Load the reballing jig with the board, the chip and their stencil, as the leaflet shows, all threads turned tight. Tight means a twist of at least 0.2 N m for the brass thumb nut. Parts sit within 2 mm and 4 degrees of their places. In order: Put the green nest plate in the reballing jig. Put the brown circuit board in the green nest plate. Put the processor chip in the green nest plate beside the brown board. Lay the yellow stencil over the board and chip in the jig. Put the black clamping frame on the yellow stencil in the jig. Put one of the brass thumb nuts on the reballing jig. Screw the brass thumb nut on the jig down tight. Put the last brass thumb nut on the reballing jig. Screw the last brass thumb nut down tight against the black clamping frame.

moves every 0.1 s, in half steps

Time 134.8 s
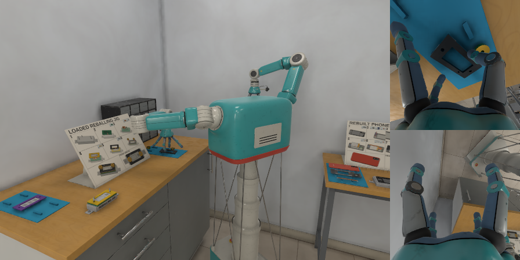C514 R604565677500600499416500446126t500427623i572500623m500572623r428500623e661494637 L455621611500600500521500598063t500538623i592500612m500462623r404500609e432565542

L503514503
L502514501500498500500
L500512500
L500508500
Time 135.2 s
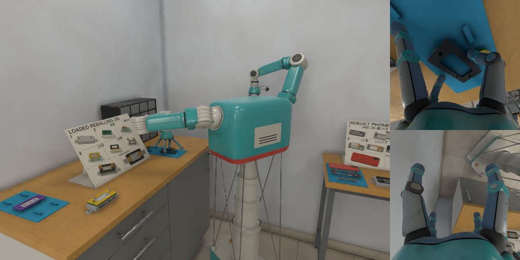C514 R604565677500600499416500446126t500427623i572500623m500572623r428500623e661494637 L455624612500600500519500598063t500538623i592500612m500462623r404500609e432567543

L501504498
L501500498
hold
hold
Lt500491500m500509500
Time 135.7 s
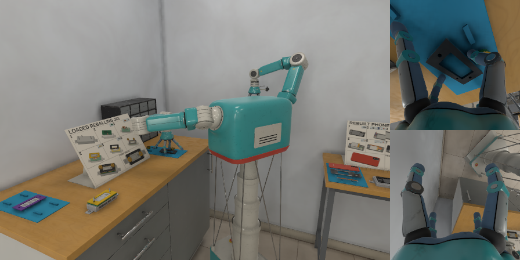C514 R604565677500600499416500446126t500427623i572500623m500572623r428500623e661494637 L455625612500600500519500598063t500538623i592500612m500462623r404500609e432567543

Lt500488500m500512500
Lt500488500m500513500
Lt500497499m500505498
Lt500492496i502500498m500515494r503500503
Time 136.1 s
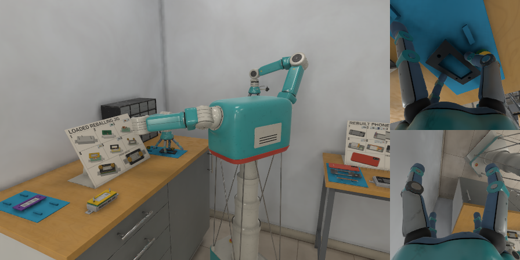C514 R604565677500600499416500446126t500427623i572500623m500572623r428500623e661494637 L455625612500600500519500598052t500532624i592500612m500467624r404500609e432567543

L501500498t500485494i499500501m500523490r505500504
Lt500483493i497500503m500525490r505500504
Lt500482494i496500503r505500504
Li495500503r505500504
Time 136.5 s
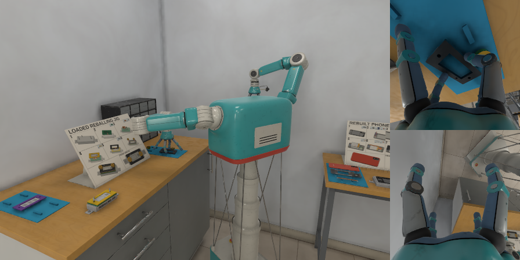C514 R604565677500600499416500446126t500427623i572500623m500572623r428500623e661494637 L455625612500600500519500598047t500531623i588500615m500470622r410500613e432567543

Lt500483494i496500503m500521493r506500504
L501498498i495500503m500521492r506500504
L501492498i495500503r506500504
L501480498i497500502m500522491r506500503
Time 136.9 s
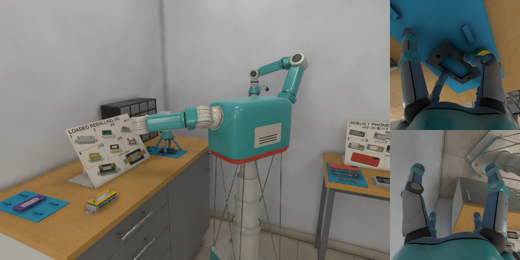C514 R604565678500600499416500446126t500427623i572500623m500572623r428500623e661494637 L455624612500600499519501598047t500529622i583500619m500469623r417500618e432567543

L500468500i497500502m500523491
L500462500
L502462501i499500500m500524490r504500502
L500468500
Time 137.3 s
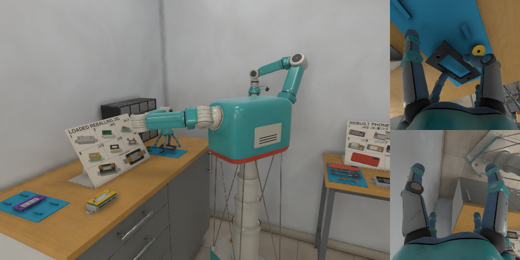C514 R604565677500600499416500446126t500427623i572500623m500572623r428500623e661494637 L455617612500600500519500598047t500529622i580500620m500469623r422500621e432563543

hold
L501494498t500486495i498500501r502500501
Li496500502
hold
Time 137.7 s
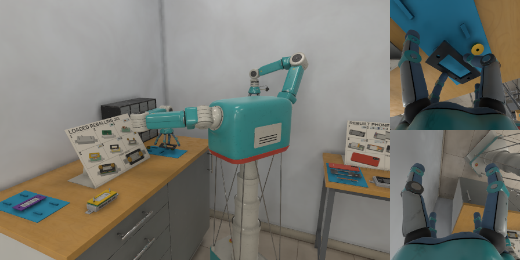C514 R604565677500600499416500446126t500427623i572500623m500572623r428500623e661494637 L455616612500600500519500598047t500529622i579500620m500469623r424500622e431563543

L498488493500498500500
L494468484500496500500
L486456462500484500500
L476456434500470500500i498500501
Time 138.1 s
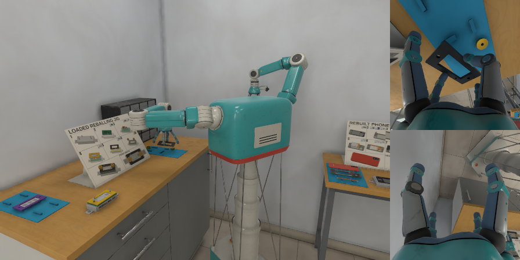C514 R604565678500600499416500446126t500427623i572500623m500572623r428500623e661494637 L453611608500600500514500599047t500529622i577500621m500469623r424500622e431559539

L471466416498454499500
L469476414498438499500
L470484418499428498500
L470488424499426498500
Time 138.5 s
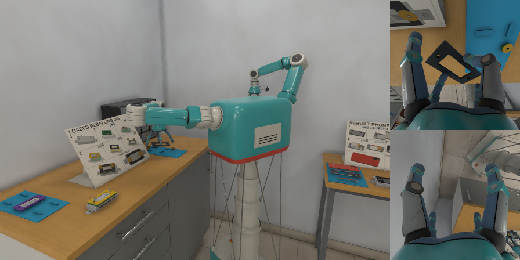C514 R604565677500600499416500446126t500427623i572500623m500572623r428500623e661494637 L447606590501600499471501596047t500529622i576500622m500469623r424500622e433549519

L472490425498426499500
L472494425498426499500
L472494425501426498500
L470494424501426498500
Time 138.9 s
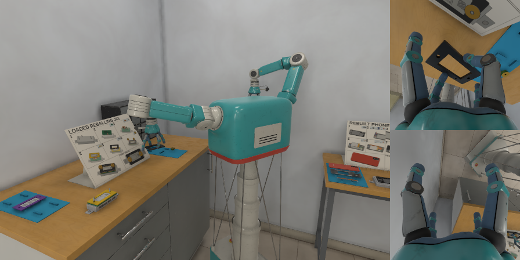C514 R604565677500600499416500446126t500427623i572500623m500572623r428500623e661494637 L440605573504600500421503561047t500529622i576500622m500469623r424500622e441537503

L470494424500426500500
L472494425500428500500
L472494425501428498500e555446462
L472494425501426498500
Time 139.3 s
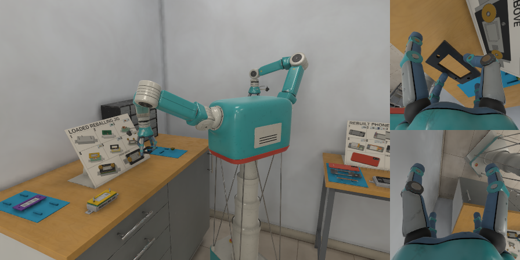C514 R604565677500600499416500446126t500427623i572500623m500572623r428500623e661494637 L434604559504600502402504518047t500529622i576500622m500469623r424500622e453523493

L472494427501426498500
L472494425501426498500
L472494425502426501500
L472494425502428501500
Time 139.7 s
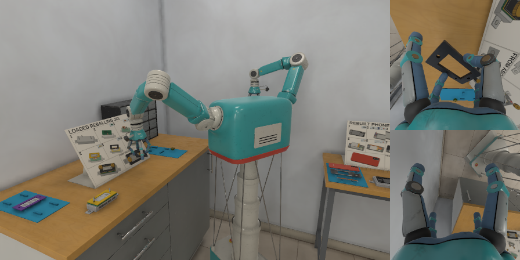C514 R604565677500600499416500446126t500427623i572500623m500572623r428500623e661494637 L427603541503600506410505457047t500529622i576500622m500469623r424500622e464514489

L472496425502428501500
L472496425502426501500
L472494427502426501500e525486493
L472494427502428501500
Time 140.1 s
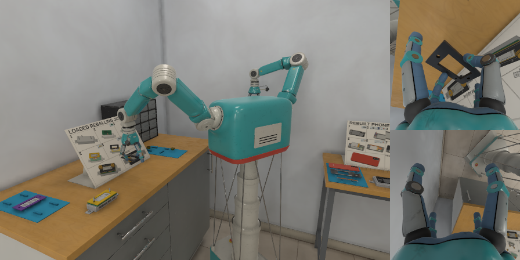C514 R604565677500600499416500446126t500427623i572500623m500572623r428500623e661494637 L421603525499600508446506416047t500529622i576500622m500469623r424500622e471509487

L472494425502426501500
L472494425500426500500
L474494427502426501500
L474496427501426502500
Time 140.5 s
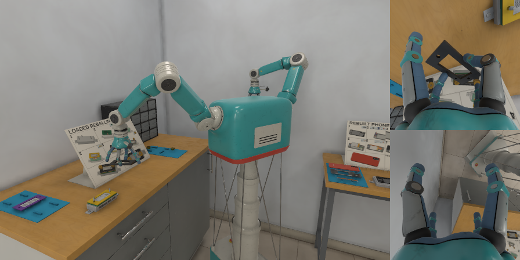C514 R604565677500600499416500446126t500427623i572500623m500572623r428500623e661494637 L415602509495600508498508400047t500529622i576500622m500469623r424500622e474507488

L474496426501428502500e502498501
L472494425501426502500
L472496427501426502500
L472498427499426502500
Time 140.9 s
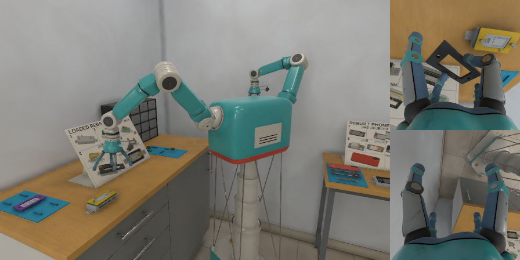C514 R604565677500600499416500446126t500427623i572500623m500572623r428500623e661494637 L408602493490599504551509414047t500529622i576500622m500469623r424500622e473506489

L470500424499428502500
L468502418501430502500
L467508413501438502500
L469514416499454502500e470538489
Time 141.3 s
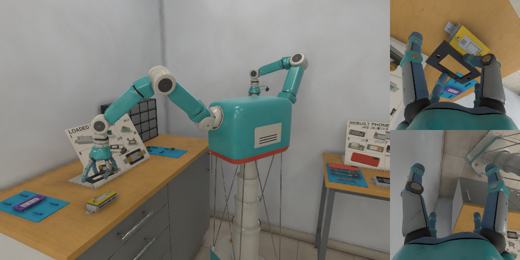C514 R604565677500600499416500446126t500427623i572500623m500572623r428500623e661494637 L401604475488599499585510449047t500529622i576500622m500469623r424500622e468509490

L474522434499472502500e472538488
L483526459499486502500
L492522479
hold
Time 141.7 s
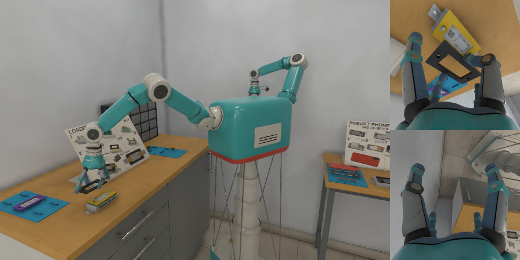C514 R604565677500600499416500446126t500427623i572500623m500572623r428500623e661494637 L398609467487599498590511457047t500529622i576500622m500469623r424500622e463516488

hold
hold
L510502501
L520508504
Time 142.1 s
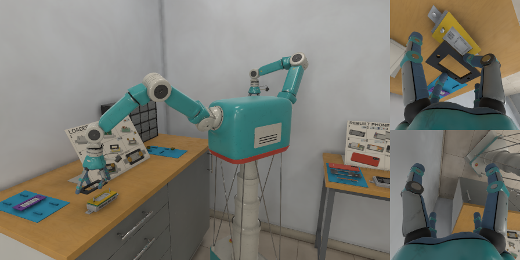C514 R604565677500600499416500446126t500427623i572500623m500572623r428500623e661494637 L399610468487599498590511457047t500529622i576500622m500469623r424500622e463516488

L530514505502498501500
L536516506
L532516505
L522516502
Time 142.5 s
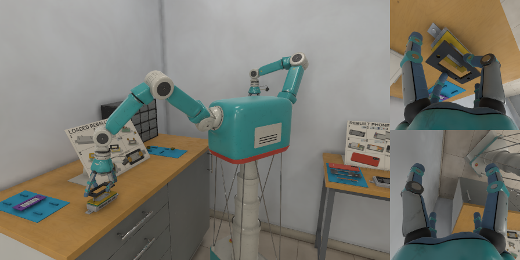C514 R604565677500600499416500446126t500427623i572500623m500572623r428500623e661494637 L406614469487599499590511458047t500529622i576500622m500469623r424500622e465514488

L510512501
L502508501
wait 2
L502498501
hold
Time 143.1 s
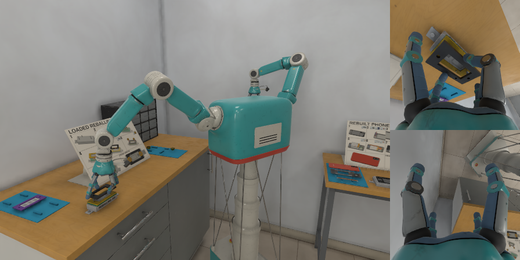C514 R604565677500600499416500446126t500427623i572500623m500572623r428500623e661494637 L407616469487599499590511458047t500529622i576500622m500469623r424500622e465514488

L500498500
hold
L500500500
L500502500
L500502500
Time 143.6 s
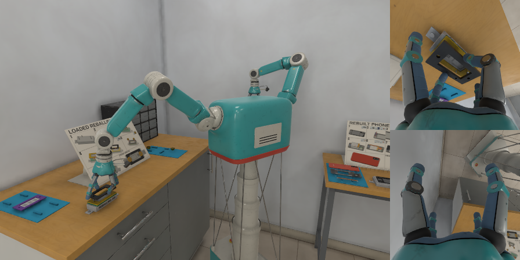C514 R604565677500600499416500446126t500427623i572500623m500572623r428500623e661494637 L406616469487599499590511458047t500529622i576500622m500469623r424500622e465514488

hold
L500500500
L500502500
L500502500
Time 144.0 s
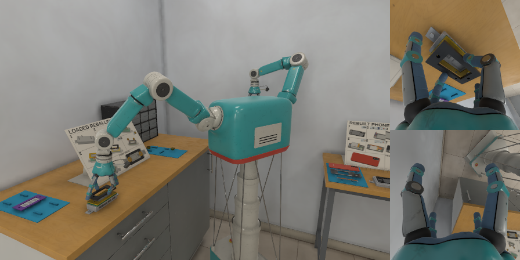C514 R604565677500600499416500446126t500427623i572500623m500572623r428500623e661494637 L406617469487599498590511458047t500529622i576500622m500469623r424500622e464515488

L500504500
L500506500
L500508500
L500508500
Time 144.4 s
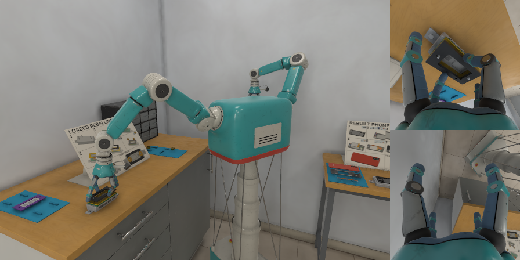C514 R604565677500600499416500446126t500427623i572500623m500572623r428500623e661494637 L406619469487599499590511458047t500529622i576500622m500469623r424500622e464516488

L502508501
L502508501
L500506500
L500504500
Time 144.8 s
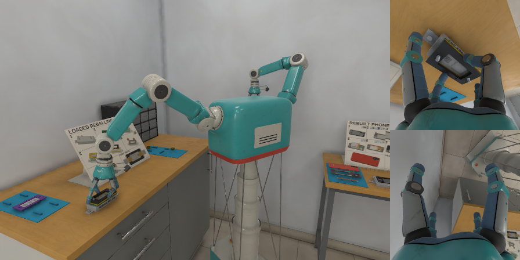C514 R604565677500600499416500446126t500427623i572500623m500572623r428500623e661494637 L406621469487599499590511458047t500529622i576500622m500469623r424500622e463517488

L500502500
L502502501
L502504501
L500498500
hold
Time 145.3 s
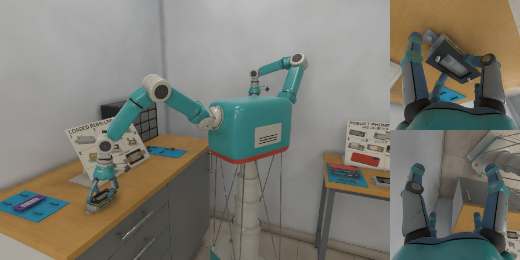C514 R604565677500600499416500446126t500427623i572500623m500572623r428500623e661494637 L406621469487599499590512458047t500529622i576500622m500469623r424500622e463517488

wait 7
Lt500493498m500512496
Lt500501500m500501500
Lt500502500m500498500
L500498500t500503500m500497500
Lt500503500m500495500
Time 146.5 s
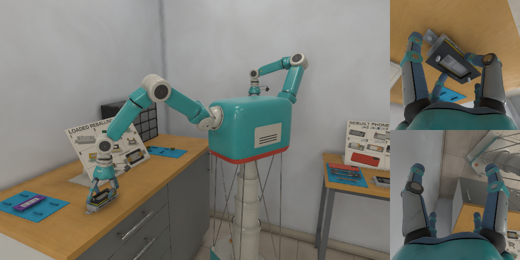C514 R604565677500600499416500446126t500427623i572500623m500572623r428500623e661494637 L406621469487599499590511458051t500532623i576500622m500468623r424500622e463517488

Lt500503500m500495500
Lm500495500
Lt500502500i501500499m500498500r499500499
Lt500502500i511500494r489500494
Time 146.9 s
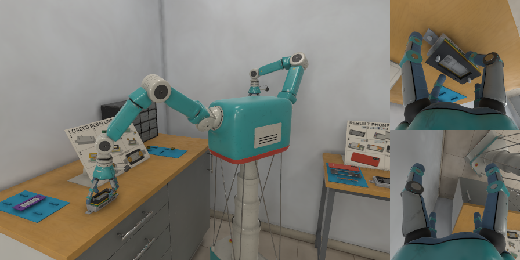C514 R604565677500600499416500446126t500427623i572500623m500572623r428500623e661494637 L406621469487599499590511458058t500534623i575500622m500463623r424500622e463517488

L501496498i514500492r486500492
L500490500i514500491r486500492
L500480500t500501500i510500493r489500492
L500474500i508500494r493500494
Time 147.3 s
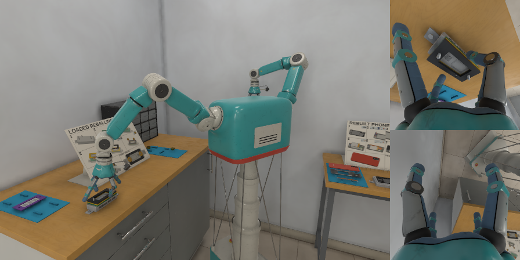C514 R604565677500600499416500446126t500427623i572500623m500572623r428500623e661494637 L406618469487599499590511458060t500536623i592500612m500463623r408500612e463516488

L500470500501500496500r495500496
L500472500501500490500i503500498
L498476499502498486500
L498482499502498486500
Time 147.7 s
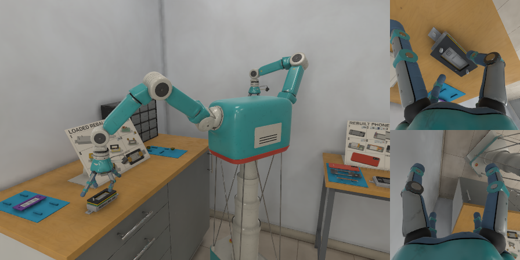C514 R604565677500600499416500446126t500427623i572500623m500572623r428500623e661494637 L406613469495600500591505458060t500536623i595500610m500463623r404500609e464515489

L500486500502500488500i502500498
L502490499501500490500
L500494500
hold
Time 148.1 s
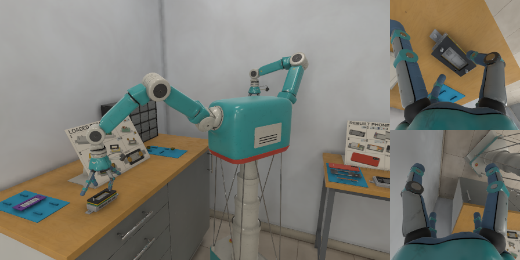C514 R604565677500600499416500446126t500427623i572500623m500572623r428500623e661494637 L406612469500600500591500458060t500536623i595500610m500463623r404500609e462516489

hold
hold
R500492500 L500494500e496494507
R500480500e501482498 L500480500e485476523
R500464500e501466498 L500464500e480458534
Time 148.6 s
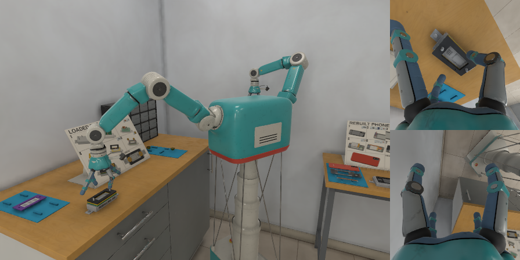C514 R604564677500600499416500446126t500427623i572500623m500572623r428500623e661492637 L406611469500600500591500458060t500536623i595500610m500463623r404500609e461513491

R500454500e501458498 L500454500e480452534
R501454498e500458500 L500454500e483454530
R502466499e499462502 L498464499500502500500e482462524
R502482501e499476502 L498480499e483478522
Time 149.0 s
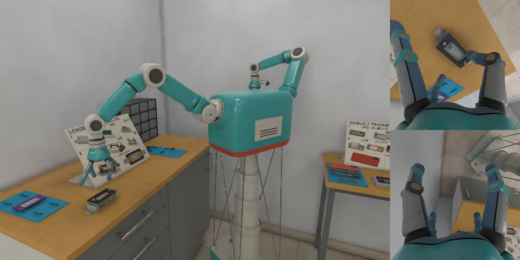C514 R604555677500600499416500446126t500427623i572500623m500572623r428500623e661483637 L406601469500600500591500458060t500536623i595500610m500463623r404500609e457504498

R500494500 Le492494514
hold
hold
hold
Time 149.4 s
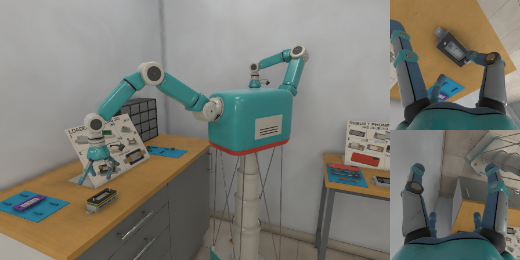C514 R604554677500600499416500446126t500427623i572500623m500572623r428500623e661482637 L406601469500600500591500458060t500536623i595500610m500463623r404500609e456503500

hold
L500498500 B493500498
B478500493
B465500487
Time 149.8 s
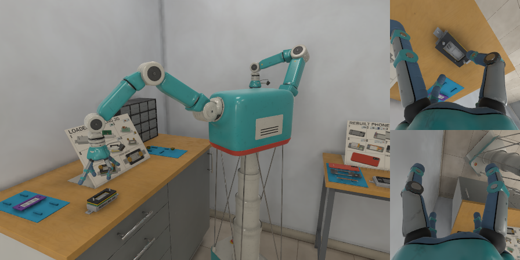C514 R605555675500600499415500447126t500427623i572500623m500572623r428500623e664482633 L407601468501600499591499458060t500536623i595500610m500463623r404500609e457503497

B460500485
B465500485
B477500488
hold
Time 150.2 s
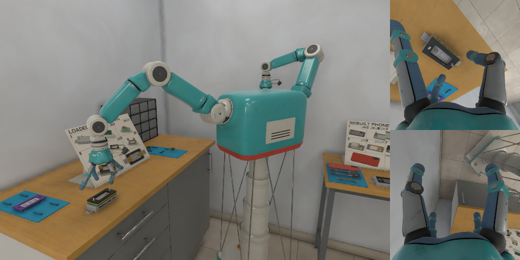C514 R619554659500600500414500450126t500427623i572500623m500572623r428500623e674482618 L413601460500600500589500454060t500536623i595500610m500463623r404500609e462503489

hold
hold
hold
hold
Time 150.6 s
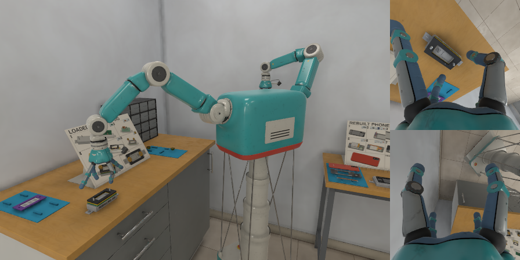C514 R618554660500600499414500450126t500427623i572500623m500572623r428500623e674482618 L412601460500600500589500454060t500536623i595500610m500463623r404500609e463503489

hold
hold
hold
hold
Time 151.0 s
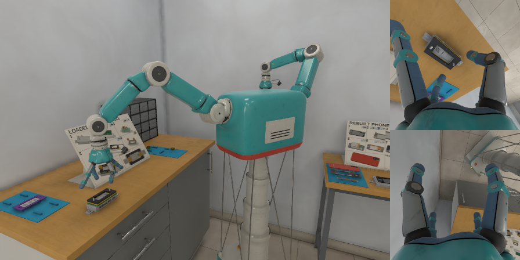C514 R618554660500600499414500450126t500427623i572500623m500572623r428500623e674482618 L412601461500600500589500454060t500536623i595500610m500463623r404500609e463503489

Lt500501501 B500500500
Lt500506502i499500501m500495502r503500503
Lt500517503i491500506m500483503r510500508
Lt500526502i483500511m500472502r518500512
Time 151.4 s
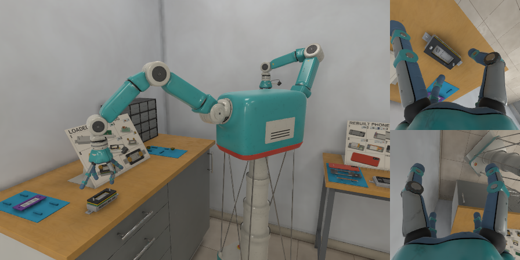C514 R618554660500600499414500450126t500427623i572500623m500572623r428500623e674482618 L412601461500600500589500454073t500544625i592500612m500457625r407500611e463503489

Lt500528499i481500511m500471498r520500512
Li486500507m500480496
Lt500510497m500490497
hold
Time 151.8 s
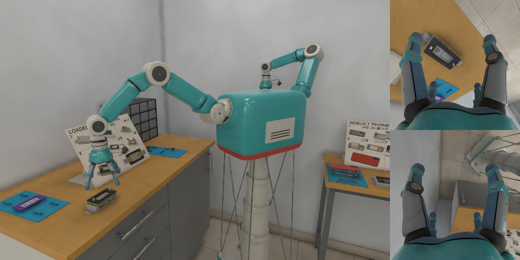C514 R618554660500600499414500450126t500427623i572500623m500572623r428500623e674482618 L412601461500600500589500454126t500571624i574500623m500429623r426500623e463503489

hold
L500484515500502500500t500496500i495500501m500504500r505500500
L499472533500508500500t500488500i487500500m500512500r513500500
L497480560500526500500t500488500i488500500m500512500
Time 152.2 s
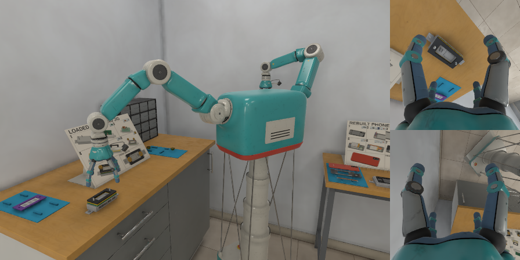C514 R618554660500600499414500450126t500427623i572500623m500572623r428500623e674482618 L412599463500600500588500453126t500570623i570500623m500431623r430500624e464501491

L497500579500544500500t500491499i490500499m500511499r510500499
L499514581500560500500t500494500i489500500m500511500r510500500
L499518575500570500500t500495500i488500500m500512500r511500500
L499518573501574498500t500495500i488500500m500512500r512500500
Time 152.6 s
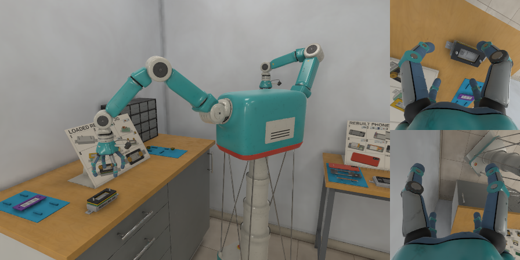C514 R618554660500600499414500450126t500427623i572500623m500572623r428500623e674482618 L411600481500600500561500420095t500556623i553500623m500448623r446500623e465498493

L501518573501574498500t500494500i488500500m500512500r511500500
L501520573500574500500t500493500i488500500m500512500r511500500
L502520571500574500500t500492500i488500500m500512500r512500500
L504516572500574500500t500491500i488500500m500512500r512500500
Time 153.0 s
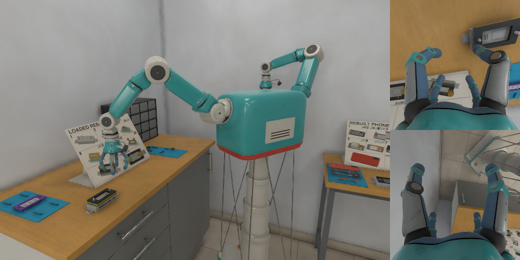C514 R618554660500600499414500450126t500427623i572500623m500572623r428500623e674482618 L411604497500600500509500400073t500548623i539500623m500462623r460500623e463500494

L506516573500574500500t500491500i488500500m500512500r512500500
L507514573500574500500t500488500i488500500m500511500r513500500e489516495
L510512572501572498500t500488500i494500500m500505500r506500500e488520492
L511510574501574498500t500488500i495500500m500504500r506500500e487520494
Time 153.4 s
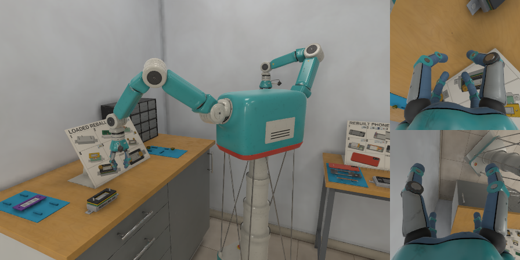C514 R618554660500600499414500450126t500427623i572500623m500572623r428500623e674482618 L413607511500600500461500408050t500537623i527500623m500473623r472500624e461503493

L514508573500574500500t500495499i497500499m500503499r503500499e485522495
L514506573500572500500t500491497i485500494m500516494r517500494
L516504572500572500500t500496500i499500500m500501500r501500500
L518504572500574500500t500497501i503500501r498500501
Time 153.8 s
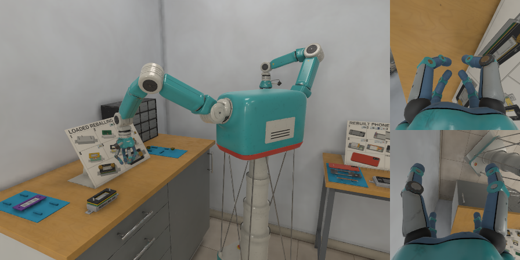C514 R618554660500600499414500450126t500427623i572500623m500572623r428500623e674482618 L416609528500600500415500448029t500525622i517500621m500483621r482500621e457508492

L522502573501574498500t500499500i500500501m500500501r500500501
L524502574501574498500t500499500i503500501m500497501r497500501
L523500569501574498500
L523498569500574500500
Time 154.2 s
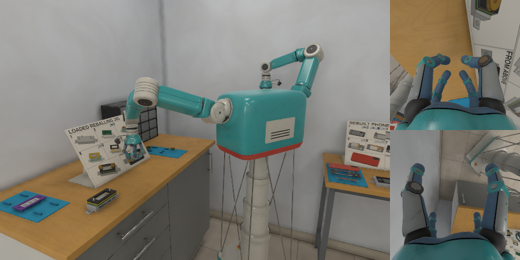C514 R618554660500600499414500450126t500427623i572500623m500572623r428500623e674482618 L421610544500600500400500501033t500524623i522500623m500478623r478500623e452524487

L526498573500572500500e473610498
L532496581500568500500
L542494592500564500500
L549494602500540500500
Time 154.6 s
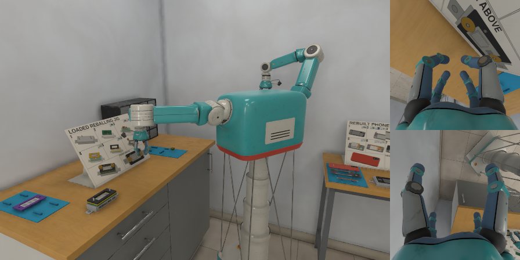C514 R618554660500600499414500450126t500427623i572500623m500572623r428500623e674483618 L428609562500600500413500550034t500524623i523500623m500477623r477500623e446546492

L556496613500518500500
L559494616
L563492617
L566494616
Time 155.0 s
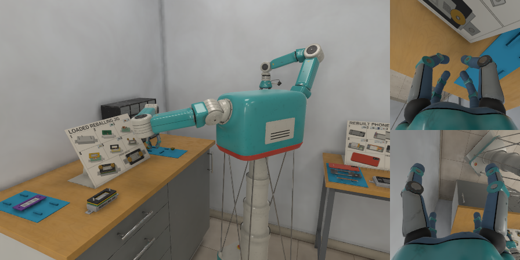C514 R618554660500600499414500450126t500427623i572500623m500572623r428500623e674483618 L440608587500600500418500557034t500524623i523500623m500477623r477500623e442562514

L566498614
L567502612e514516615
L566508609e521504613
L559518595
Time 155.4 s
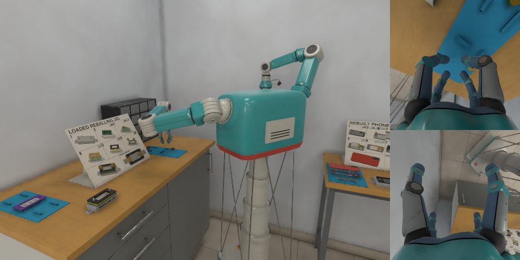C514 R618554660500600499414500450126t500427623i572500623m500572623r428500623e674482618 L455609611500600500418500557034t500524623i523500623m500477623r477500623e444566540

L551530576
L532532547
L516530524
L506518508
